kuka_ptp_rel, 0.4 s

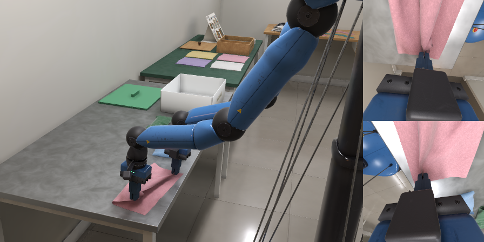R joints -14 12 64 -2 -72 -67, 492 -123 820, 7 -1 -100, 98 -16 7, 2. L joints -9 23 54 0 -73 -89, 561 142 851, 6 -1 -100, -99 14 -6, 2. Torso joints 841. Base. Camera 117 1211 1612, 24 -89 -38, -96 -28 4

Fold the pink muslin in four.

R: PTP_REL {A1 0.00, A2 -0.06, A3 0.10, A4 0.00, A5 -0.03, A6 0.00}
R: GRIP(0.0)
L: PTP_REL {A1 0.88, A2 -1.22, A3 3.03, A4 0.10, A5 -1.42, A6 -1.74}
L: GRIP(1.1)
